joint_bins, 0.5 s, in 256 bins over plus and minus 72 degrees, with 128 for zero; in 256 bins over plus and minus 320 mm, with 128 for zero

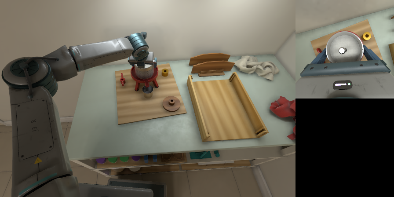R joints -37 80 -77 90 -76 -60 -57, 734 -52 923, 47 -2 -88, -4 -100 0, 110. Torso joints 584. Camera 151 -135 1470, 56 7 -83, 7 -100 -4

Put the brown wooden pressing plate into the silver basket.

121 121 121 146 127 122 120 255 128
